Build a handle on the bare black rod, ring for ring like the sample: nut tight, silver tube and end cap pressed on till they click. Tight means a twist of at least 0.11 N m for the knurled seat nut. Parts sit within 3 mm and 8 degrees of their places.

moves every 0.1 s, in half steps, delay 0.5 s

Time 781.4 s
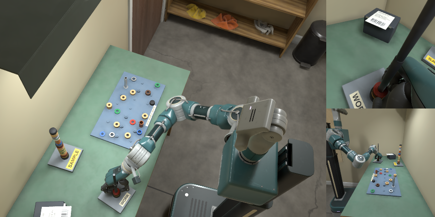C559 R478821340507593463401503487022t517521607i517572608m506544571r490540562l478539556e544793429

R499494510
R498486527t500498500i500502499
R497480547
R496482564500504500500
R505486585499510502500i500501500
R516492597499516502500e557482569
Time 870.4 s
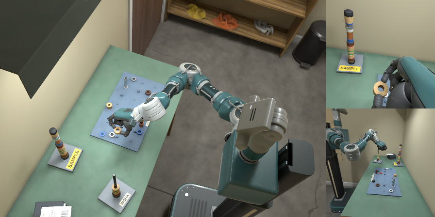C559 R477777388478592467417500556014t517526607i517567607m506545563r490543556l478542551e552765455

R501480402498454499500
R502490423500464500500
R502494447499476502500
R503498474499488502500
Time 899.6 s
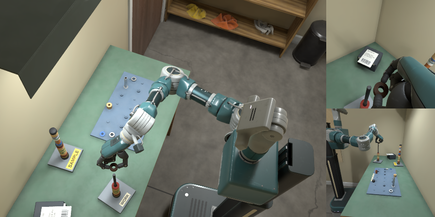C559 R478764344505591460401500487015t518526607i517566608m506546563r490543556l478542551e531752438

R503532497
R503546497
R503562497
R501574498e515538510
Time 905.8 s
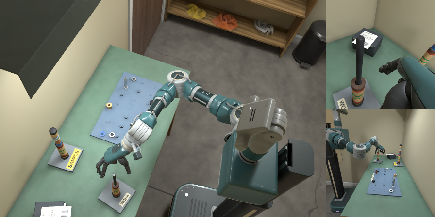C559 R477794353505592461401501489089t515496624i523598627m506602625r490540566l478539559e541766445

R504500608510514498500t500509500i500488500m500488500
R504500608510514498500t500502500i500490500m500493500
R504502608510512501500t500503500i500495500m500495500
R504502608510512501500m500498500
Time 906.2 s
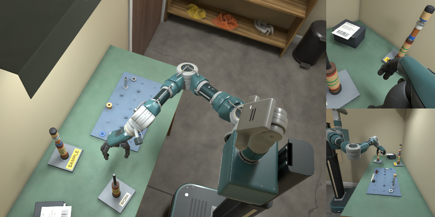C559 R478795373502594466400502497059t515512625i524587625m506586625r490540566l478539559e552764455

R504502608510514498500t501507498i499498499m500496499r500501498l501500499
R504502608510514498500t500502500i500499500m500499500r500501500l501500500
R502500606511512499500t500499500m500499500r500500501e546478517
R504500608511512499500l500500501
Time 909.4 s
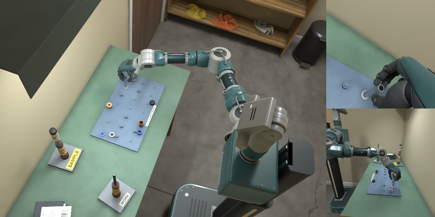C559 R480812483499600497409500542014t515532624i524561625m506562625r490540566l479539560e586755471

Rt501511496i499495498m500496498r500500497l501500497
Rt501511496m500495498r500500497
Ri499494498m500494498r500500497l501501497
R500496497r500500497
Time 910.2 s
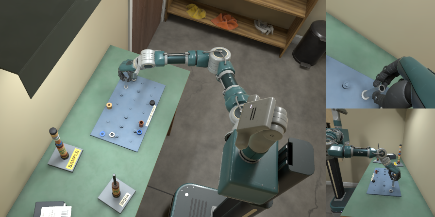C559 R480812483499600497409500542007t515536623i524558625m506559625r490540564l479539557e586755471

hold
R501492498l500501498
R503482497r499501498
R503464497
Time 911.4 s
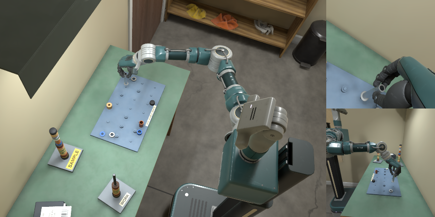C559 R480801480499600497408500539007t515536623i524558625m506558625r490542556l478541551e586753471

R501452396498490499500
R499454395498490499500
R500452393500488500500
R502450395500488500500
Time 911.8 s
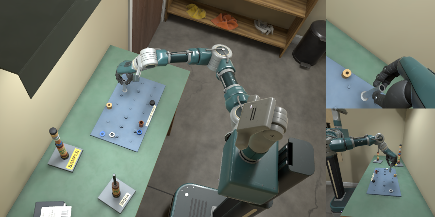C559 R480790460499600497405500531007t515536623i524558625m506558625r490543556l478542551e585751471

R502452395500488500500
R501452396500488500500
R501452396500488500500t500509498i499494498m500494497
R501452396498488499500e438480472
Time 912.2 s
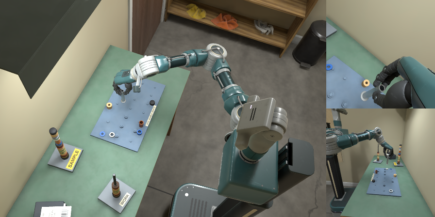C559 R479780438500600497403500523007t515536623i524558625m506558625r490543556l478542551e578749470

R501452396500488500500e434472466
R502452395500488500500
R502452395500488500500
R499452395500488500500
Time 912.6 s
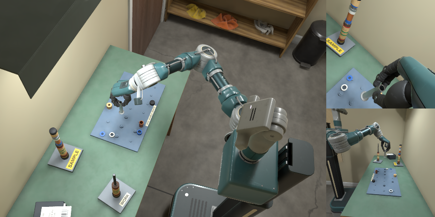C559 R479770417500600497401500515007t515536623i524558625m506558625r490543556l478542551e566747466

R501454396500488500500
R501454396500488500500
R502454395500490500500
R503458393500490500500
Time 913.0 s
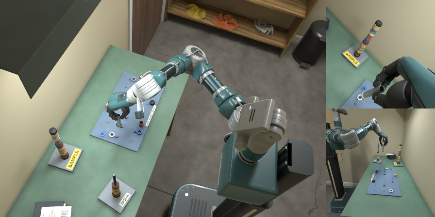C559 R479760396500600497400500506007t515536624i524557625m506558625r490543556l478542551e552742459

R502470392499488502500e453468432
R501484402499488502500
R501492420500492500500
R502500444500496500500
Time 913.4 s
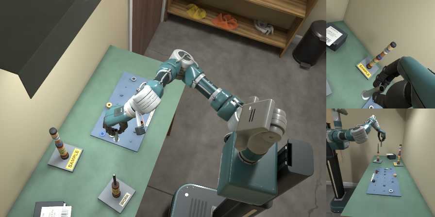C559 R478751374501600497400500497007t515536624i524557625m506558625r490543556l478542551e538736447

R501500467
R503500484499498502500
hold
hold
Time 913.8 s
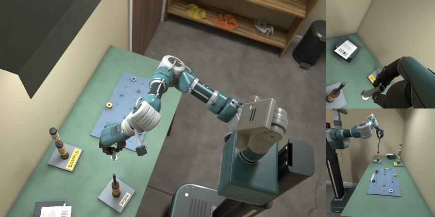C559 R478746353501600497401500489007t515536624i524557625m506558625r490543556l478542551e527729432

Rt501511497i499496499
hold
hold
hold
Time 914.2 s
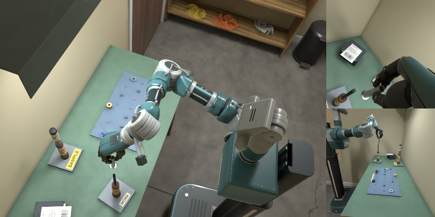C559 R478746348500600497401500488007t515536624i524557625m506558625r490543556l478542551e524728426

hold
hold
R504500483
R507502467
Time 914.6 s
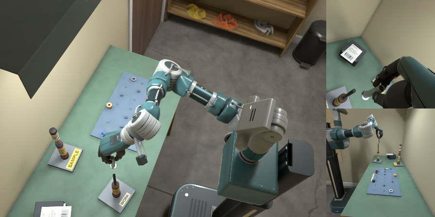C559 R478746348500600497401500488007t515536624i524558625m506558625r490543556l478542551e524729426

R509502458
R508504462
R506508477
R503512490
R503512497
R501510498
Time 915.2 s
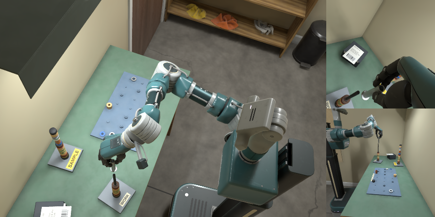C559 R479746342501600497401500488007t515536624i524558625m506558625r490543556l478542551e522728422

R501506498
hold
hold
R503506497
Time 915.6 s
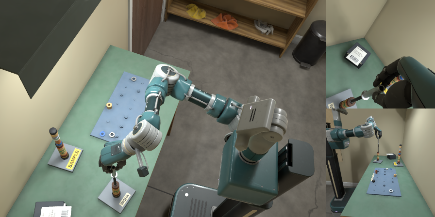C559 R479748340500600497401500488007t515536624i524558625m506558625r490543556l478542551e521728420

R503514497
R503528497
R503538497
R503548497t501510496i499494498m499495498
R503552497
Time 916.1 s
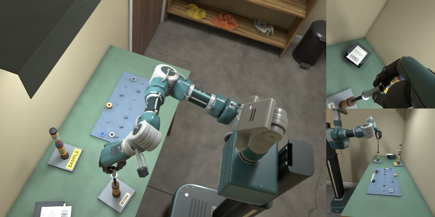C559 R479749340500600497401500488007t515536624i524558625m506558625r490543556l478542551e521729421

R503548497e502522510
R503540497
R504530495
R504522495t501507498i499496498m500496498
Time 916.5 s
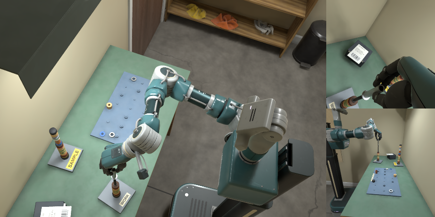C559 R479754340500600497401500488007t515536624i524558625m506558625r490543556l478542551e521733421

R503512497t500502499i500499499m500498499
R503508497t500499500i500501500m500501500
Rt500498500i500502500m500501500
Rt500498500i500502500m500502500
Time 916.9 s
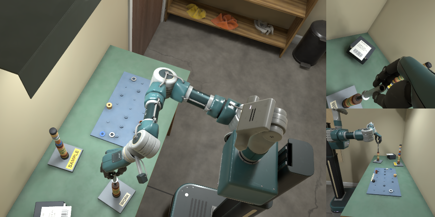C559 R479764340500600497401500488006t515537623i524557625m505558625r490543556l478542551e521737423

Rt500498500i500503500m500502500
Rt500494500i500507500m500506500r500499501l500499501
Rt500494501m501506501r500499502l501497503
Rr500498506l500499504
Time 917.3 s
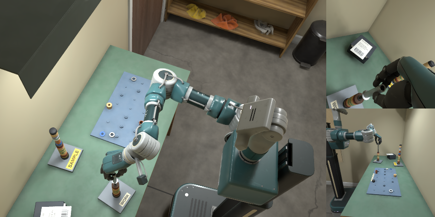C559 R479767340500600496401500488008t515536623i524558625m505559625r490543556l478542551e521739423

Rm501501500r500499504l500499503
R500500500t500499500i499501501r500497504l501500505
R501500508r500498503l501499504
R500500518r500499503l501500504
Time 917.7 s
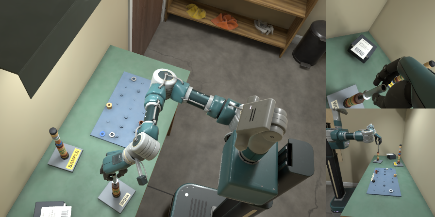C559 R479767340500600497401500488015t515533623i524562625m505563625r490543556l478542551e521739423

R497502531l500500502
R495508540r500500502
R498510537r500501502
R499508526
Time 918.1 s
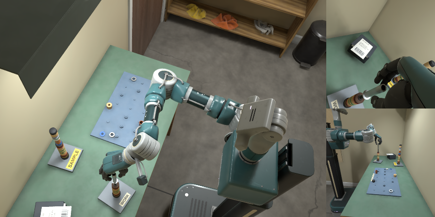C559 R479767340500600497401500488023t515528624i524566625m506566625r490540561l478539555e521739423

R500504513
hold
hold
hold
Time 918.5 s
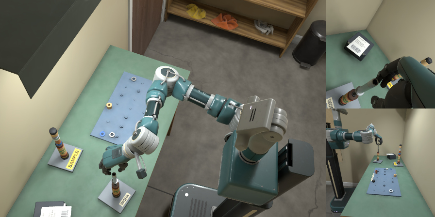C559 R478768346500600497401500488024t515528624i523567626m506566625r490539564l479539559e524741429

Rt500498500i500502500m500499500
Rt500490502i499511502m499493496
Rt500477502i497525502m499481478
Rt501468500i495531499m499480462
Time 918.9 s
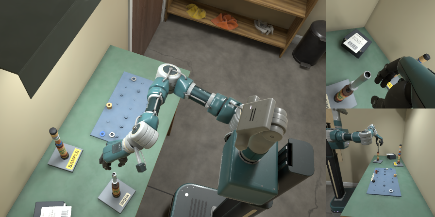C559 R478769350500600496401500488024t515528624i523567626m506566625r490540566l479539559e526742432

Rt500470497i495526496m499486461
Rm500497476
Rt500492498i496506498m501499488
Ri497502499m501500494
hold
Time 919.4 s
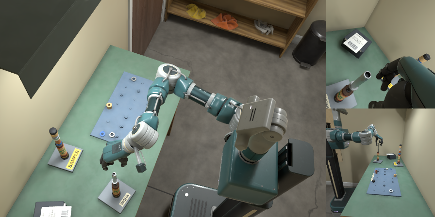C559 R478769350500600497401500488041t515512626i522585628m506552611r490540566l479539559e526742432

R501502496497500497500t500505501i499495501
R502510491491500498500t500511501i500489501
R502522488481500497500t500513501i500489501
R503534481471500497500t500511499i500488496
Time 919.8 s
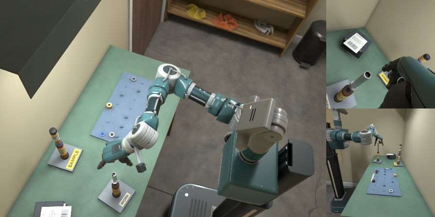C559 R478769350500600497401500488071t515488623i516605624m505544577r490540566l479539559e526742432

R502540478465500495500t500510493i500487488
R504544477463500495500t500512485i501486483
R503540481467502496500t500511484i501490487
R503528484476502498500t501509489i501490494
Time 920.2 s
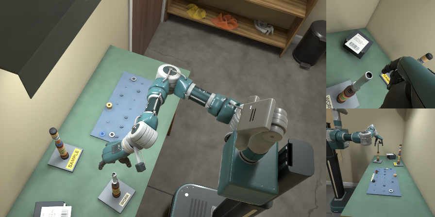C559 R478770349501600492401500488059t515496624i515597625m506544575r490540566l479539559e526743432

R502516488486500498500t501511495i501491499e512520510
Rt502510498i501495500
Rt501504499i501497500
hold
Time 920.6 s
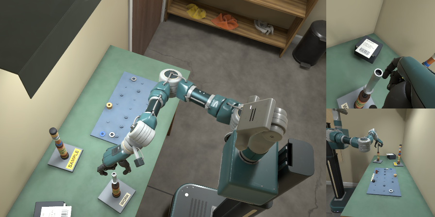C559 R478779344505595468401501488034t515512614i516579611m506544575r490540566l479539559e530755436

hold
Rt500502500
Rt499500500i500498499m500500499
Ri500499500
